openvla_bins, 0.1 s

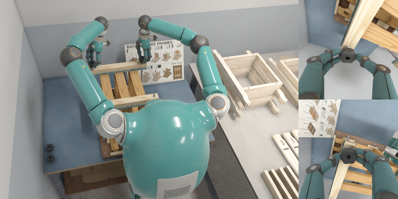R -38 -240 1491, -7 65 76, 57 65 -51, 35, tips 0 -27 145, 12 25 146, -12 26 147. L -312 -203 1424, -31 74 60, 57 65 -51, 36, tips 0 27 145, 12 -26 146, -12 -27 147. Base. Camera 1360, 7 -65 -76

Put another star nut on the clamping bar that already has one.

128 128 128 128 128 128 42 128 128 128 128 128 128 128 128 128 128 129 129 128 128 128 41 128 128 128 128 128 128 128 128 128 128 128 128
